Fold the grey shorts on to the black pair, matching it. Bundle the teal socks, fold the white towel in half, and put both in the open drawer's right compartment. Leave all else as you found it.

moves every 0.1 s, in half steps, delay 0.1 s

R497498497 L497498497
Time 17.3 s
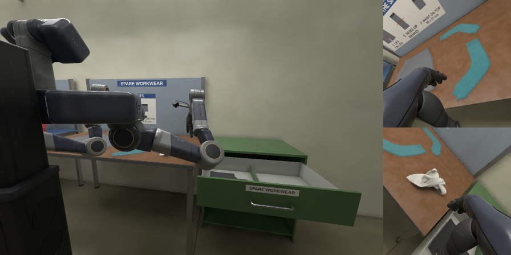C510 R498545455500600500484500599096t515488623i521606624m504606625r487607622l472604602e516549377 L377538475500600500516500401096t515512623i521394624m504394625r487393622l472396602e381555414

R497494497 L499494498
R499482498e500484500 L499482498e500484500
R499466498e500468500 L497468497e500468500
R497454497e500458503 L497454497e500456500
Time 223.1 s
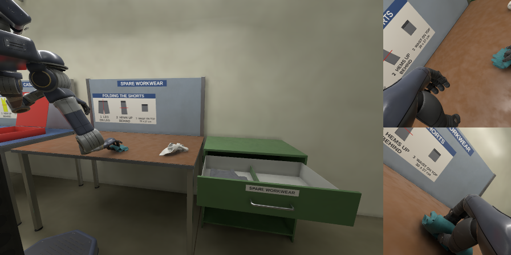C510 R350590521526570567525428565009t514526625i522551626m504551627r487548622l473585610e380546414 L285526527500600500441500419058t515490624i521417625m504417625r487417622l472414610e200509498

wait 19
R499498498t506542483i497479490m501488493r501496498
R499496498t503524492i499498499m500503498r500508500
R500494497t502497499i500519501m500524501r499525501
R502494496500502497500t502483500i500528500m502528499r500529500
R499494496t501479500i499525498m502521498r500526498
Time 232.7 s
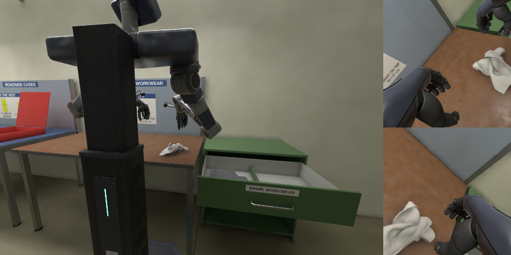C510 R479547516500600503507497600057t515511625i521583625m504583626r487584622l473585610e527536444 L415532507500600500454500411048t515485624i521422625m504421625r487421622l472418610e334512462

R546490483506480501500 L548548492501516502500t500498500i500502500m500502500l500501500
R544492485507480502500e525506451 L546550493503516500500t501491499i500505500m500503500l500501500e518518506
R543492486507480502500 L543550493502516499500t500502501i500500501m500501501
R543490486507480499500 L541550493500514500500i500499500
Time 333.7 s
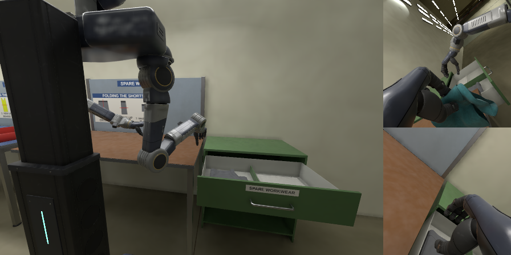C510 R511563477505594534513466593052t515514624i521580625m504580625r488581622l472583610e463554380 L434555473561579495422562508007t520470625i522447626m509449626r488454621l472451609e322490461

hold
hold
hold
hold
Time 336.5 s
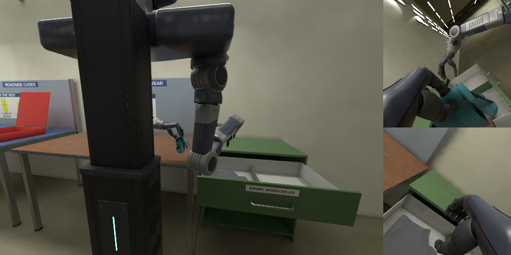C510 R564563473505594534513466593052t515514624i521580625m504580625r488581622l472583610e521554375 L489555469561579493422561510007t520470625i522447626m509449626r488455621l472451609e380490458

B505436500
B505434499
B505432499
B505431500
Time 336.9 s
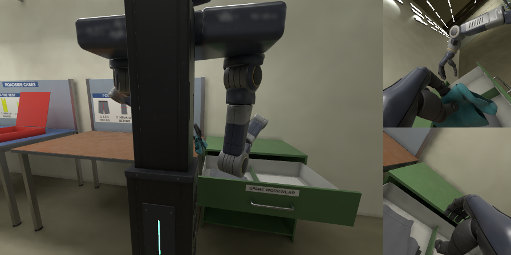C510 R590563471505594534513466593052t515514624i521580625m504580625r488581622l472583610e543554373 L515555467561579493422561510007t520470625i522447626m509449626r488455621l472451609e402490456

B505430500
B506429500
B506429500
B505429500
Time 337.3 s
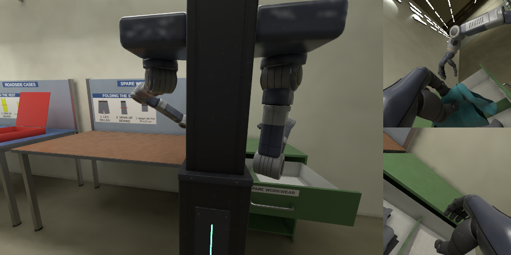C510 R625563468505594534513466593052t515514624i521580625m504580625r488581622l472583610e582554371 L550555464561579493422561510007t520470625i522447626m509449626r488455621l472451609e441490453

B505429499
B505429499
B505430500
B505431500
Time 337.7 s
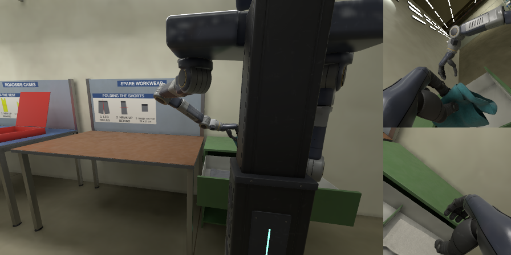C510 R657563466505594534513466593052t515514624i521580625m504580625r488581622l472583610e613554368 L582555462561579493422561510007t520470625i522447626m509449626r488455621l472451609e473490451

B506432500
B505434500
B505436500
B505439499
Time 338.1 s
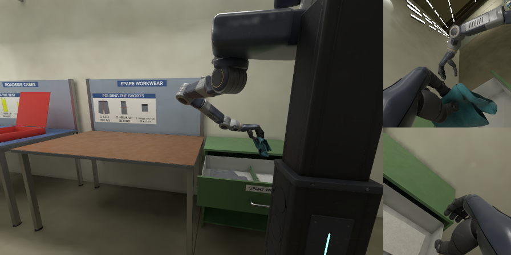C510 R687563463505594534513466593052t515514624i521580625m504580625r488581622l472583610e643554366 L612555460561579493422561510007t520470625i522447626m509449626r488455621l472451609e503490448

B504441499
B504444500
B504447500
B504451500
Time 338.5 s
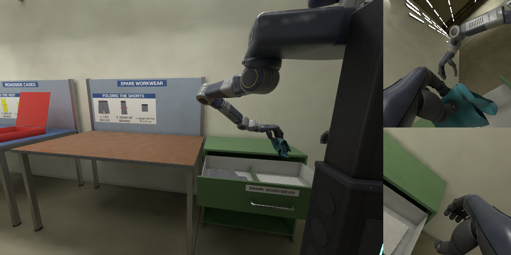C510 R713563461505594534513466593052t515514624i521580625m504580625r488581622l472583610e668554364 L638555457561579493422561510007t520470625i522447626m509449626r488455621l472451609e528490447

B503454500
B503458500
B503462500
B503466500
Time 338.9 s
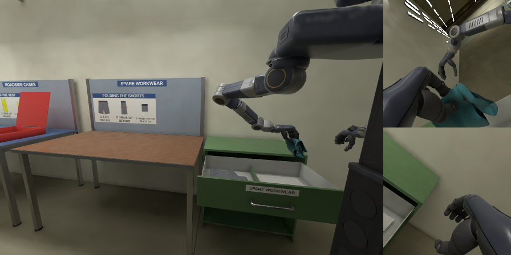C510 R733563459505594534513466593052t515514624i521580625m504580625r488581622l472583610e687554362 L658555456561579493422561510007t520470625i522447626m509449626r488455621l472451609e547490445

B502470500
B502475500
B502480500
B501484500
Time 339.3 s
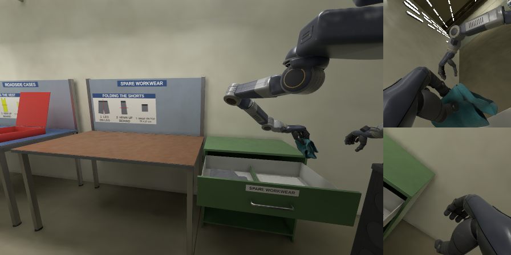C510 R746563459505594534513466593052t515514624i521580625m504580625r488581622l472583610e699554361 L671555455561579493422561510007t520470625i522447626m509449626r488455621l472451609e559490444

B500488500
B500493500
hold
hold
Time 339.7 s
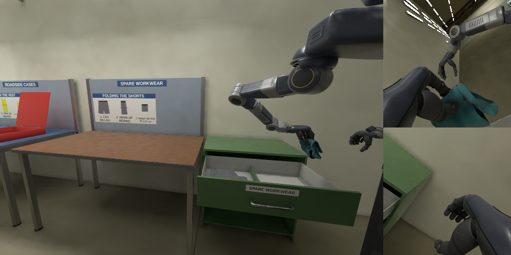C510 R750563458505594534513466593052t515514624i521580625m504580625r488581622l472583610e702554361 L675555454561579493422561510007t520470625i522447626m509449626r488455621l472451609e562490444

hold
R499504498 L499504498
R500518497e501518502 L500518497e501520502
R500536497e501536502 L502534496e501536502
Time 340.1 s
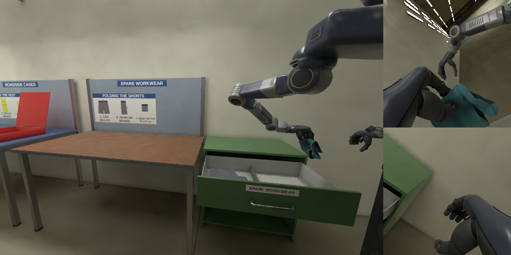C510 R750564458505594534513466593052t515514624i521580625m504580625r488581622l472583610e702555361 L675556454561579493422561510007t520470625i522447626m509449626r488455621l472451609e562492444

R502546499e500544500 L502546499e501546502
R500548500e499542498 L500548500e503548500
R499544498e500540500 L499544498e503544500
R500538497e501540502 L497538497e500538500
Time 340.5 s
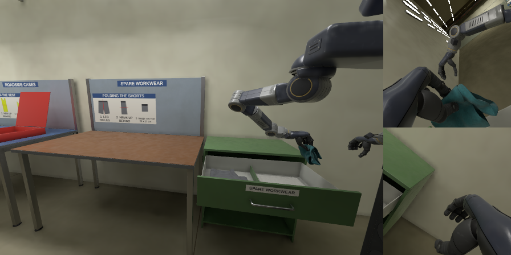C510 R750574458505594534513466593052t515514624i521580625m504580625r488581622l472583610e702564360 L675566455561579493422561510007t520470625i522447626m509449626r488455621l472451609e562502444

R500536497e501540502 L500536497e500538500
R500534497e504540502 L500534497e500536500
R500524497e507538505 L500522497e498528501
L499508498
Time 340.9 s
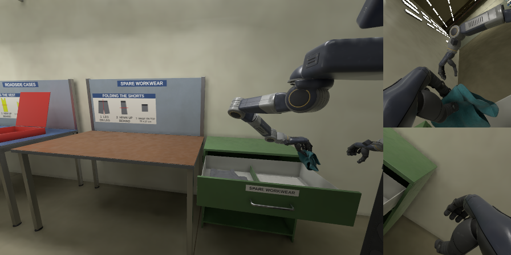C510 R750582458505594534513466593052t515514624i521580625m504580625r488581622l472583610e702571360 L675574454561579493422561510007t520470625i522447626m509449626r488455621l472451609e562508444

hold
R499498498
hold
hold
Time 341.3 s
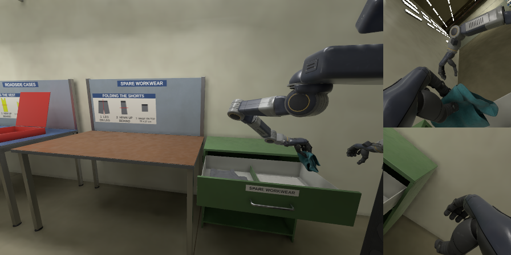C510 R750583458505594534513466593052t515514624i521580625m504580625r488581622l472583610e702574361 L675575454561579493422561510007t520470625i522447626m509449626r488455621l472451609e562510444

hold
L503508495
L505520491
L508530488500502503500
L510536487
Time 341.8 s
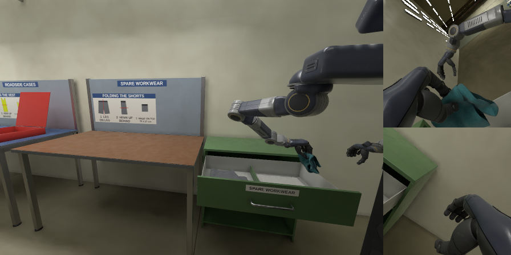C510 R750583458505594534513466593052t515514624i521580625m504580625r488581622l472583610e702574361 L675577454561579493422561510007t520470625i522447626m509449626r488455621l472451609e562512444

L511538486501502502500
L509540485501502502500
L507540487500502503500
L508540488500502503500
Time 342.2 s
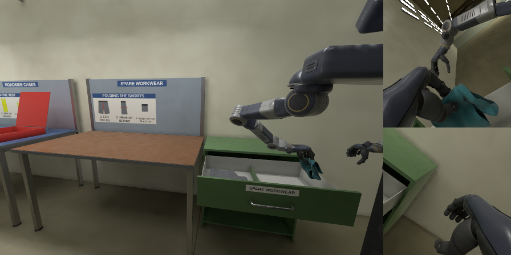C510 R750583458505594534513466593052t515514624i521580625m504580625r488581622l472583610e702574361 L678587451559580492421560511007t520470625i522447626m509449626r488455621l472451609e566519444

L510540490
L508540491501502502500
L508540491501502504500
L509540492
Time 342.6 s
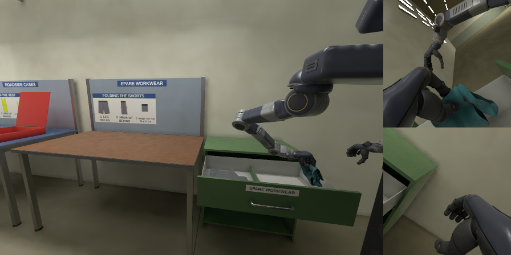C510 R750583458505594534513466593052t515514624i521580625m504580625r488581622l472583610e702574361 L679595449558581491420559512007t520470625i522447626m509449626r488455621l472451609e569524444

L508540494501500502500
L508540494501500502500
L507540497500500503500
L509540495
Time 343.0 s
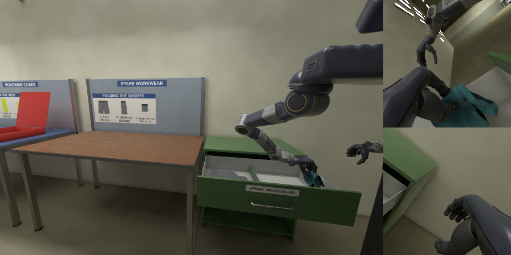C510 R750583458505594534513466593052t515514624i521580625m504580625r488581622l472583610e702574361 L681604448556582491419557513007t520470625i522447626m509449626r488455621l472451609e573530443

L509540495503500503500
L506540495
L505540496501500502500
L503542497500500503500
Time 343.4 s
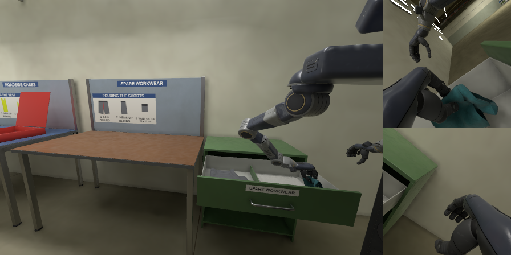C510 R750583458505594534513466593052t515514624i521580625m504580625r488581622l472583610e702574361 L683614447555583492418555513007t520470625i522447626m509449626r488455621l472451609e578536442

L500540497
L496540498
L492540499
L484540500
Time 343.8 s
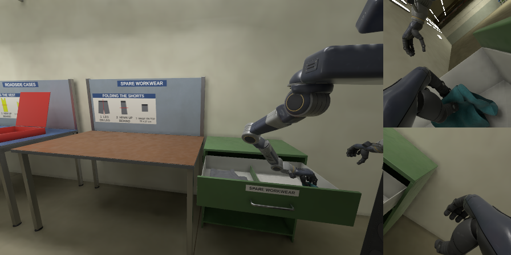C510 R750583458505594534513466593052t515514624i521580625m504580625r488581622l472583610e702574361 L683624447554584491417555513007t520470625i522447626m509449626r488455621l472451609e583543439

L482538500
L480536501
L476534502
L471532503
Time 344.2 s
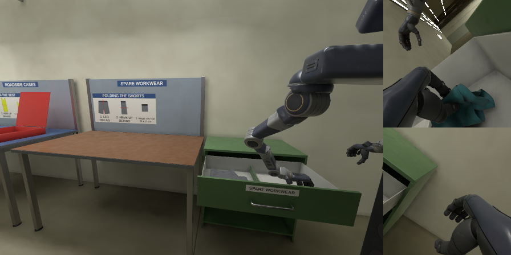C510 R750583458505594534513466593052t515514624i521580625m504580625r488581622l472583610e702574361 L679633447554584491417555513007t520470625i522447626m509449626r488455621l472451609e585548436

L468530505
L468526505
L474520503
L480514501
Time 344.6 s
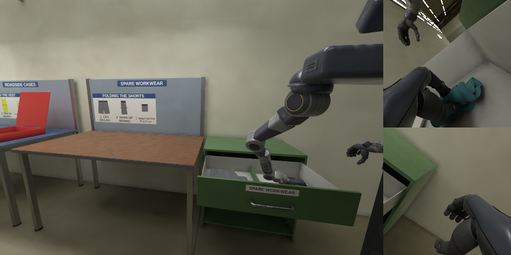C510 R750583458505594534513466593052t515514624i521580625m504580625r488581622l472583610e702574361 L672639448554584491417555513007t520470625i522447626m508449626r488455621l472451609e586551433

hold
hold
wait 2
L497502500t500458481i497524489r500502499
L497500500t498472490i498512495m496501498r499491502l497491502e502492509
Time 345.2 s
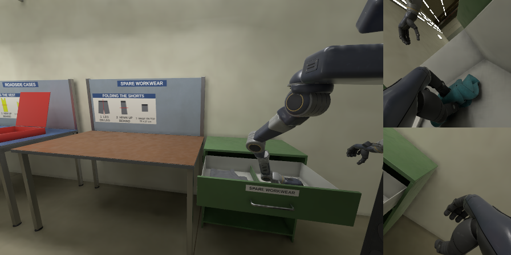C510 R750583458505594534513466593052t515514624i521580625m504580625r488581622l472583610e702574361 L671640449554583491418555513007t520471625i522447626m508449626r488455621l472451609e585551433

L497498500503500503500t495502499i501486501m496482501r498470503l497476503e500490510
Lt495525500i501467500m498468501r499460502l500462499e498494504
L499496498t496531499i499467498m498467499r500467499l503472498
L499494498t498526498i498474496m499478498r501482498l503483497
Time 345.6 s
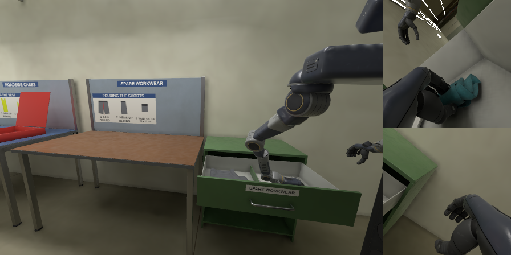C510 R750583458505594534513466593052t515514624i521580625m504580625r488581622l472583610e702574361 L670640449553584492417554513028t516475625i522432628m505432627r486428624l469427612e585550434

L497496500t499517498i499490498m499489498r501492498l502492498
L497498500t501514499i500498500m500497500
L496498501t500512499m500499500
L494498499
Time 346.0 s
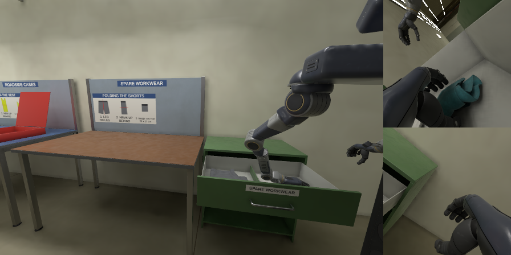C510 R750583458505594534513466593052t515514624i521580625m504580625r488581622l472583610e702574361 L670638449553584492417554513071t515494624i521408625m504409625r487409622l472409608e584549435

L494498499500500500500t499510499l500499500
L497498500
L497498500
L497498500t500505499
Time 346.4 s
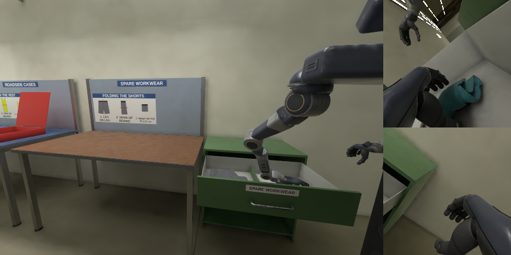C510 R750583458505594534513466593052t515514624i521580625m504580625r488581622l472583610e702574361 L669637449553584492417554513076t515501624i521409626m504409625r487409621l472407608e583548435

L497496500t500503499
L497496500t500501499
L497494500t500498500
L497494497t500495501
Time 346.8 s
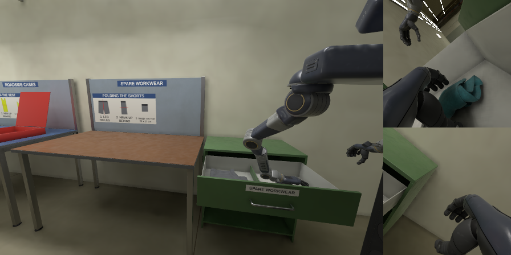C510 R750583458505594534513466593052t515514624i521580625m504580625r488581622l472583610e702574361 L669637449553584492417554513079t515503623i521409626m504409625r487409621l473408608e582547435

L497494497t500495501
L499494498t500496501
L497496500
L497496500
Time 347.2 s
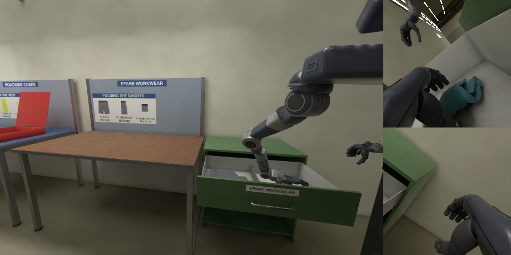C510 R750583458505594534513466593052t515514624i521580625m504580625r488581622l472583610e702574361 L668636449553584492417554513074t515498624i521409626m504409625r487409621l473408608e581547435

L499494498
L497494500
L490494500
L484492500e486498496
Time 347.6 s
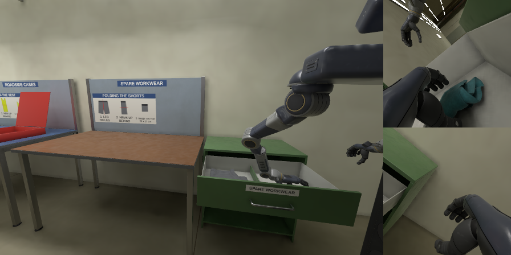C510 R750583458505594534513466593052t515514624i521580625m504580625r488581622l472583610e702574361 L668635449553584492417554513073t515497625i521409626m504409625r487409621l473408608e580546435

L480488501e479498494
L478484502e476492496
L481472502500500503500e471478506
L485460504501500507500e467462514
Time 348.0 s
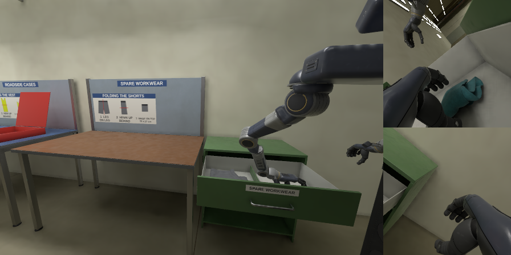C510 R750583458505594534513466593052t515514624i521580625m504580625r488581622l472583610e702574361 L663632450553584492417554513073t515497625i521409626m504409625r487409621l473408608e574543435

L488448504502498512500
L493436503501496514500
L498424504503496516500
L501420504503496516500
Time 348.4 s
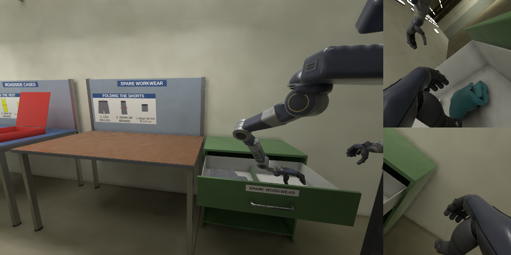C510 R750583458505594534513466593052t515514624i521580625m504580625r488581622l472583610e702574361 L661620451545589494412545512073t515497625i521409626m504409625r487409621l473408608e566529440

L507422505501494517500
L510428502501492517500
L510442502501494514500
L507460502502496509500
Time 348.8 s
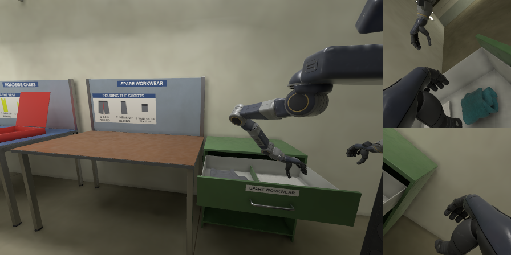C510 R750583458505594534513466593052t515514624i521580625m504580625r488581622l472583610e702574361 L662605452534594497407534509073t515497625i521409626m504409625r487409621l473408608e565514445

L504480499501498504500
hold
hold
hold
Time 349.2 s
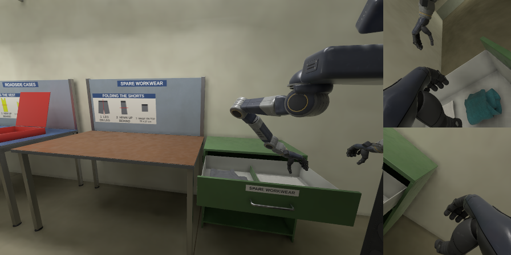C510 R750583458505594534513466593052t515514624i521580625m504580625r488581622l472583610e702574361 L662600453530595498405530507073t515497625i521409626m504409625r487409621l473408608e567507447

L500498500
Le507490505
Le516484510
Le516484510
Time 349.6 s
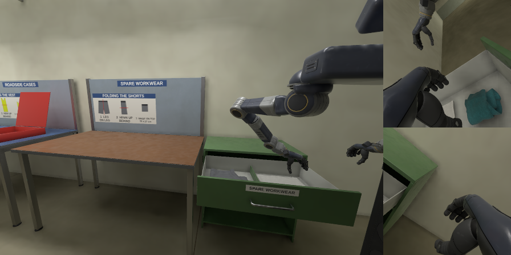C510 R750583458505594534513466593052t515514624i521580625m504580625r488581622l472583610e702573361 L662600453530595498405530507073t515497625i521409626m504409625r487409621l473408608e568506448

L497496500500498500500e511484507
L487482500500492500500e493478498
L478466502500486500500
L467450507500478503500
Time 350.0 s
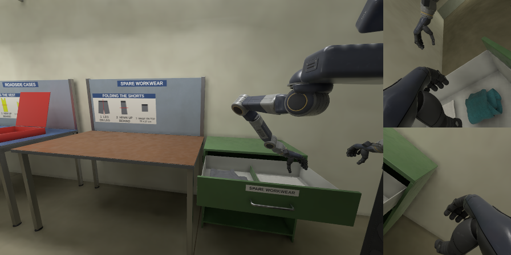C510 R750583458505594534513466593052t515514624i521580625m504580625r488581622l472583610e702574361 L661597453530595499405530503073t515497625i521409626m504409625r487409621l473408608e566501447

L459440507500472503500
L455444508500472503500
L454452509498472501500
L454462509498470501500
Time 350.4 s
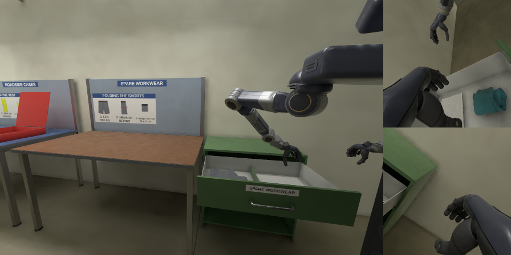C510 R750583458505594534513466593052t515514624i521580625m504580625r488581622l472583610e702574361 L653587456528596504405528486073t515497625i521409626m504409625r487409621l473408608e556494441

L451468509500470503500
L448470509498472504500
L448470509495472504500
L449472510497472503500
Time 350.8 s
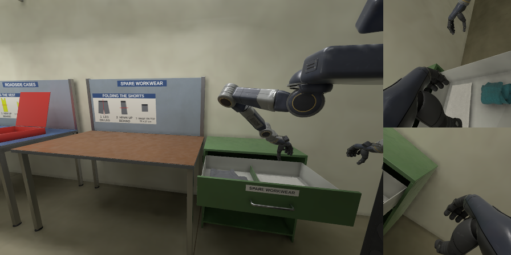C510 R750583458505594534513466593052t515514624i521580625m504580625r488581622l472583610e702574361 L640578459524597509411526462073t515497625i521409626m504409625r487409621l473408608e543489426

L446474510498472504500
L444474510498472504500
L444476510497472503500
L444478510497472503500
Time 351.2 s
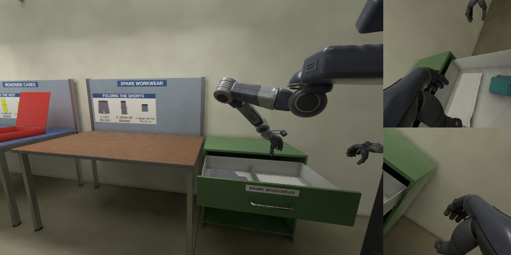C510 R750583458505594534513466593052t515514624i521580625m504580625r488581622l472583610e702574361 L629573461520597512420523445073t515497625i521409626m504409625r487409621l473408608e538486417

L442480511497472505500
L439482511497472505500
L439482511498472504500
L436484511497470503500
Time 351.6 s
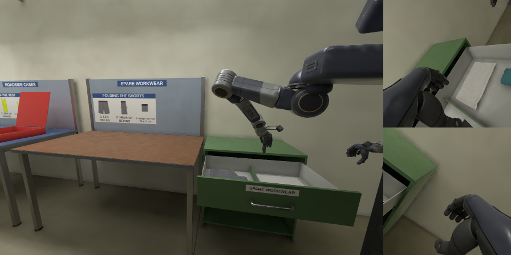C510 R750583458505594534513466593052t515514624i521580625m504580625r488581622l472583610e702574361 L616569464514598513433519428073t515497625i521409626m504409625r487409621l473408608e534480406

L434488510497470503500e489494452
L434492510498472504500e489504452
L436494511498474504500e490508456
L449496508498480504500e494504471
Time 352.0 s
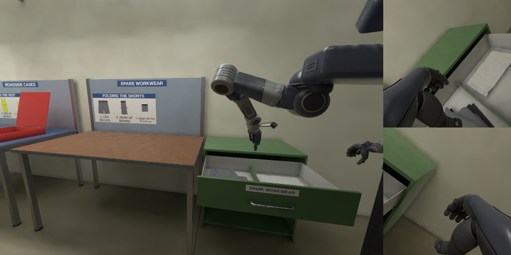C510 R750583458505594534513466593052t515514624i521580625m504580625r488581622l472583610e702574361 L601566467509599513450516415073t515497625i521409626m504409625r487409621l473408608e532478395

L465498505498486504500e497500484
L484498503498492501500
L497498500500498500500
hold
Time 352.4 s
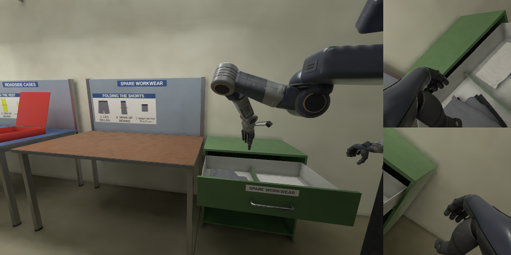C510 R750583458505594534513466593052t515514624i521580625m504580625r488581622l472583610e702574361 L592566468506599513460514409073t515497625i521409626m504409625r487409621l473408608e531478391

hold
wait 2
L503498497
hold
hold
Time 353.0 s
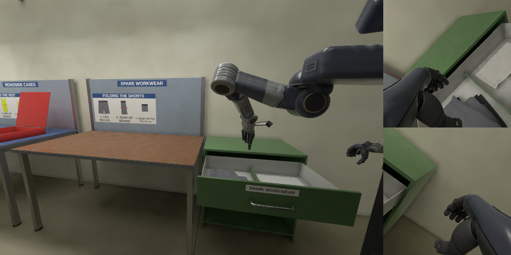C510 R750583458505594534513466593052t515514624i521580625m504580625r488581622l472583610e702574361 L593566468506599513460514409073t515497625i521409626m504409625r487409621l473408608e531479391

hold
hold
hold
hold
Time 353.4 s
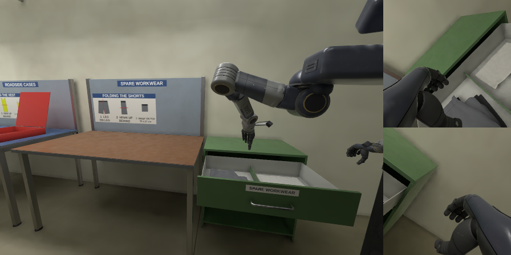C510 R750583458505594534513466593052t515514624i521580625m504580625r488581622l472583610e702574361 L593566468506599513460514409073t515497625i521409626m504409625r487409621l473408608e531479391

hold
hold
hold
